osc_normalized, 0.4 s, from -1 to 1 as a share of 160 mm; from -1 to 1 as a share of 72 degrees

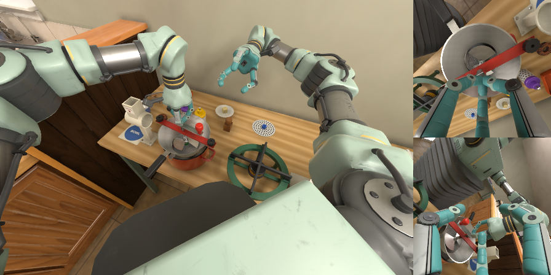R 438 -275 354, -59 79 -17, 64 59 50, 71, tips 0 -43 147, 37 22 147, -38 22 147. L 477 -103 214, 0 1 -100, 81 58 0, 0, tips 0 8 144, 6 -2 144, -6 -2 143. Base. Head -24 52. Camera 96 -34 599, 56 -25 -79, -41 -91 0

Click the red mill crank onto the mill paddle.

[-0.009, 0.004, -0.003, 0.000, 0.000, 0.000, 0.00, 0.000, 0.000, 0.000, 0.000, 0.000, 0.000, 0.000, 0.000, 0.000, 0.000, 0.000, 0.000, 0.000, 0.000, 0.000, 1.00, 0.000, -0.001, -0.001, -0.005, 0.001, -0.004, 0.008, 0.001, -0.005, 0.000, 0.000, 0.000, 0.000, 0.000]
